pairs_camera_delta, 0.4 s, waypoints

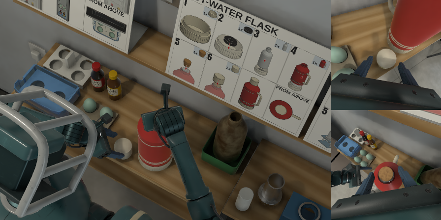R -25 15 1622, -18 -9 98, 96 -22 15, 66. L -160 115 1804, 56 24 79, 32 82 -47, 71. Base. Camera 1665, 3 -52 -85

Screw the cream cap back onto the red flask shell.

R: position x=+0 y=+8 z=+16 | L: position x=+23 y=+13 z=+35 rotation rx=-0.7 ry=+0.1 rz=-0.1
